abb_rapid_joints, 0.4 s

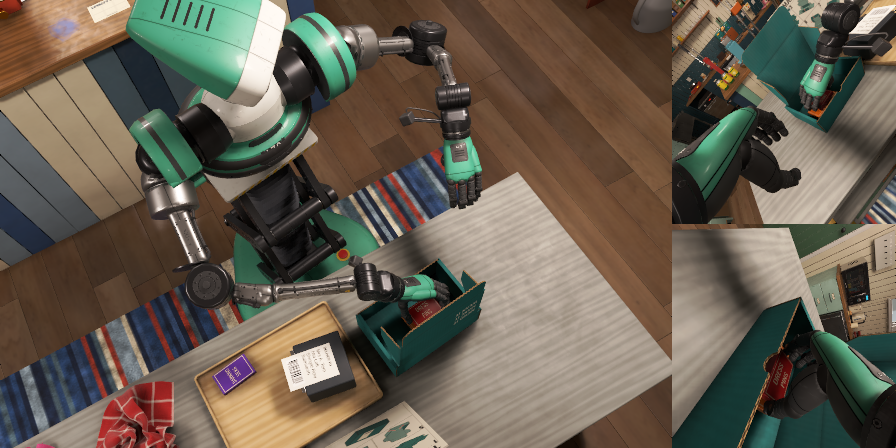R joints 74 20 -86 81 68 -41 -33, 563 74 897, 43 -3 -90, 6 100 0, 71, tips 16 3 124, 21 88 125, 4 89 125, -12 83 122, -27 85 109. L joints 13 63 9 129 74 -77 4, 431 263 1065, 10 -4 -99, -85 51 -11, 52, tips 15 -13 124, 21 -80 125, 4 -80 125, -12 -81 122, -28 -83 109. Torso joints 291. Base. Camera 926 -293 2395, -40 20 -89, 60 79 -9
T_ROB_R: MoveAbsJ [74.5,20.3,-85.5,80.6,67.8,-40.7,-32.6], vmax, fine, tool0;
T_ROB_R: g_MoveTo 71.0;
T_ROB_R: Set_thumb [15.6,2.5,124.3];
T_ROB_R: Set_index [21.1,88.2,125.3];
T_ROB_R: Set_middle [3.8,88.8,125.2];
T_ROB_R: Set_ring [-12.3,83.4,121.5];
T_ROB_R: Set_little [-27.4,84.9,108.9];
T_ROB_L: MoveAbsJ [12.6,62.6,8.6,129.2,73.6,-76.9,4.0], vmax, fine, tool0;
T_ROB_L: g_MoveTo 52.0;
T_ROB_L: Set_thumb [15.3,-13.4,124.0];
T_ROB_L: Set_index [21.2,-80.4,125.1];
T_ROB_L: Set_middle [4.0,-80.4,124.9];
T_ROB_L: Set_ring [-12.3,-80.9,121.6];
T_ROB_L: Set_little [-27.7,-82.7,109.2];
Set_torso [291.3];
Set_base [0.0,0.0,0.0];

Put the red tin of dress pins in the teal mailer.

T_ROB_R: MoveAbsJ [74.5,20.3,-85.5,80.5,67.8,-40.7,-32.6], vmax, fine, tool0;
T_ROB_R: g_MoveTo 75.9;
T_ROB_R: Set_thumb [15.7,-0.3,124.2];
T_ROB_R: Set_index [21.1,91.6,125.2];
T_ROB_R: Set_middle [3.8,92.1,125.2];
T_ROB_R: Set_ring [-12.2,86.0,121.6];
T_ROB_R: Set_little [-27.5,87.4,108.9];
T_ROB_L: g_MoveTo 52.3;
T_ROB_L: Set_thumb [15.4,-13.6,124.0];
T_ROB_L: Set_index [21.2,-80.5,125.3];
T_ROB_L: Set_middle [4.0,-80.2,124.9];
T_ROB_L: Set_little [-27.8,-83.1,109.9];
Set_base [0.1,-0.1,0.0];
